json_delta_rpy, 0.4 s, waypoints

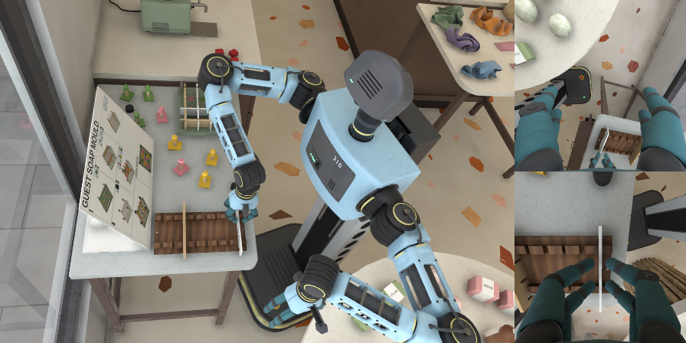R 334 -42 932, 0 0 -100, -95 30 0, 14, tips 19 -15 131, 19 15 131, -19 15 131, -19 -15 131. L 345 298 1049, 0 0 -100, 100 -5 0, 112, tips 19 66 131, 19 -66 131, -19 -66 131, -19 66 131. Base. Camera 691 454 2031, -35 -46 -81, -90 41 16

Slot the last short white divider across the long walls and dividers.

{"right": {"position": {"x": -0.3, "y": 1.0, "z": -24.3}, "grip": 0.13, "thumb": {"thumb_x": 0.0, "thumb_y": -0.1, "thumb_z": 0.0}, "index": {"index_x": 0.0, "index_y": 0.1, "index_z": 0.0}, "middle": {"middle_x": 0.0, "middle_y": -0.8, "middle_z": 0.1}}, "left": {"position": {"x": 0.0, "y": -0.3, "z": 0.1}}, "base": {"forward": -0.1, "left": 0.0, "turn_left": 0.0}}
